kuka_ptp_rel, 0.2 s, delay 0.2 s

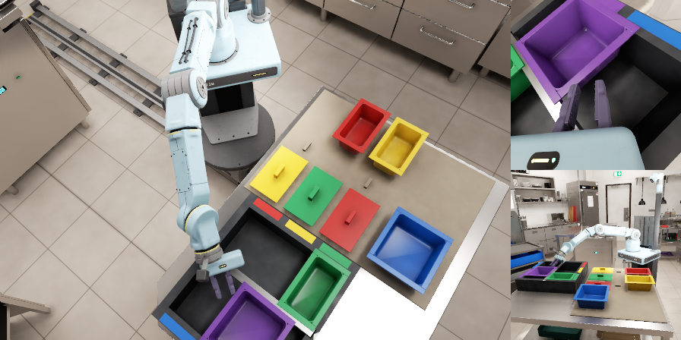R joints 17 73 18 45 23 12 127, 914 -117 94, 84 8 -54, 10 -99 1, 23. Torso joints 558. Camera 1095 -10 1081, -45 4 -89, 20 98 -6

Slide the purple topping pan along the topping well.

PTP_REL {A1 -5.40, A2 3.12, A3 -12.00, A4 -7.76, A5 1.42, A6 4.63, A7 8.79}
GRIP(23.4)
